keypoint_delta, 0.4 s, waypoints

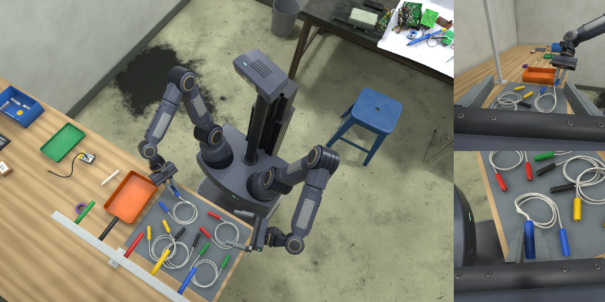R -173 1360 507, 45 74 -51, -74 -2 -68, 14. L 71 1198 306, -96 7 26, 27 11 96, 110. Base. Camera 1443, 4 89 46, 100 -4 0

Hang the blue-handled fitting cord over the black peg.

R494438477486491471505491493 L500494500 B500500500
